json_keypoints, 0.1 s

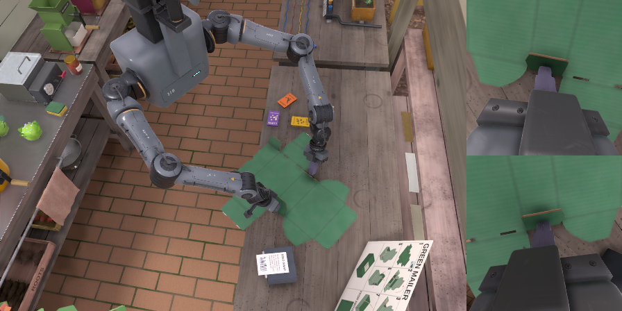R 610 -27 44, 19 36 -91, 98 1 21, 0. L 610 209 44, 20 -35 -91, -98 -1 -21, 0. Base. Camera 995 -475 1408, -43 31 -85, 69 72 -9
{"right": {"points": [586.8, -69.7, 153.5, 600.1, -26.9, 41.7, 619.6, -26.8, 45.9]}, "left": {"points": [585.4, 251.4, 153.4, 600.1, 209.2, 41.6, 619.6, 209.5, 45.8]}, "base": [0.0, 0.0, 0.000]}

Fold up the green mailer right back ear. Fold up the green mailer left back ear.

{"right": {"points": [590.7, -56.5, 138.8, 597.1, -8.1, 28.5, 621.7, -8.0, 32.8]}, "left": {"points": [590.4, 239.3, 137.4, 600.2, 190.7, 27.7, 620.3, 190.9, 31.3]}}
